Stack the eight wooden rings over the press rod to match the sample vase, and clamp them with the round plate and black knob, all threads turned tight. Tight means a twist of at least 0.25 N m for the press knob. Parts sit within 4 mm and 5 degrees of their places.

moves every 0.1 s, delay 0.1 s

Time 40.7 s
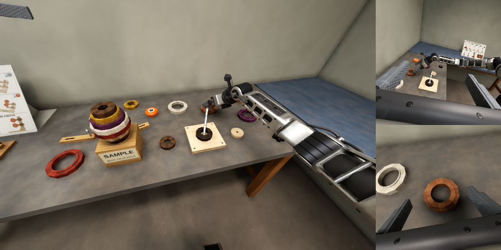C543 R535600401470567568592500540108e580568297 L426505324595514528528501404110e381551262 E494543

R496500509501503500500
R499500502
hold
hold
hold
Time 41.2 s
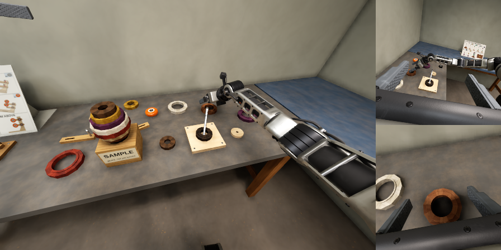C543 R533600407474566571594500535108e573566301 L426505324595513528528501404110e381551262 E494543

R500509499 L497511509498495501496
R500519499 L493524519496490502489
R499524499 L490532525495487503500
R499523500 L489535527494485504494
R501520500 L488537528494484504500
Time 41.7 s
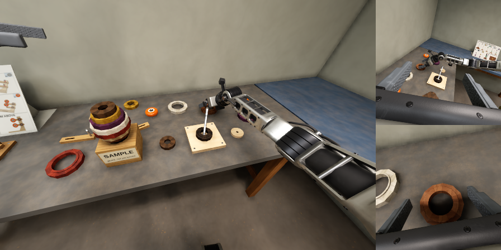C543 R533608407474566571594500535108e572568300 L423516333589519541542496410093e380554258 E494543

R500515500500500500470 L488538529494483504494
R500509500 L487538529494483504500
R500500499 L487537528494484504494
R500488498 L487537529493484504500
R500472496500499500500 L487538529493484504493
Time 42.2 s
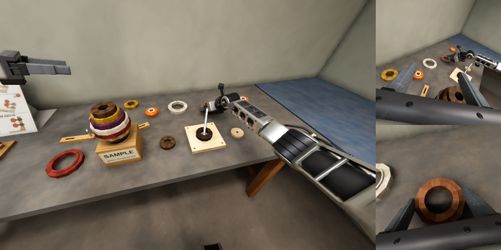C543 R533612406474566570594500535090e570569300 L417536349571531563568491428081e379557253 E494543

R498460488500497500500 L487537527494483504500
R495457479500497500500 L487538527494483504494
R493458473500497500500 L487538527494484504500
R493460471499496500500 L486537527494484504494
R493462469499496500500 L486537527494483504500
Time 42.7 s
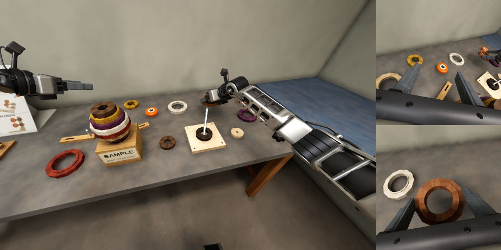C543 R531591397471566569592500539090e581567297 L409558365546545577588490453062e381559255 E494543

R492462467500497500500 L487537527494483503493
R492464465500497500500 L486537526494483503500
R491467464500496500500 L486537526494483504494
R490472460499496501500 L486537526493484504500
R490478457499496501500 L486537526493484504494
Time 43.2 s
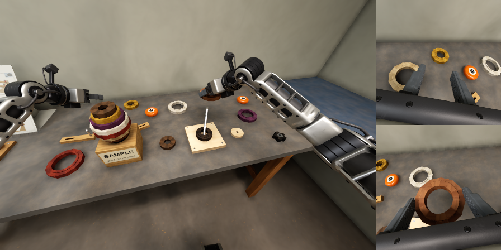C543 R526571378467566567589499545090e591564294 L402579379518556581598493484049e387563263 E494543

R489488455500496500500 L487537525494483504500
R488498455500497500500 L488535523494484504497
R490502462499497500500 L489528519495487503500
R493503471 L492521515496490502500
R496502484 L496512508498494501500
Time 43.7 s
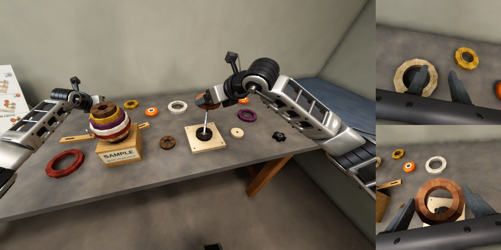C543 R520567355463566565587500550090e597564289 L396597391492565576599499511040e399565277 E494543

hold
hold
hold
R500514500 L501510500
R500529500 L501520499500499500500
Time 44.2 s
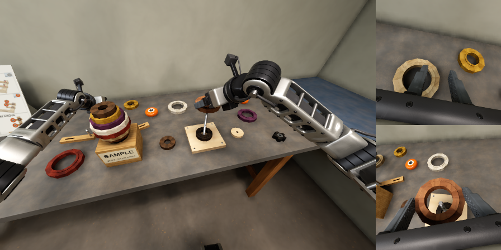C543 R520568353462566565586500550090e598565289 L395599393489566575599500514040e402564280 E494543

R501539500 L501525499
R501543500 L501523500
R500546499 L501520500
R500545499 L500516500
R500538500 L499509499
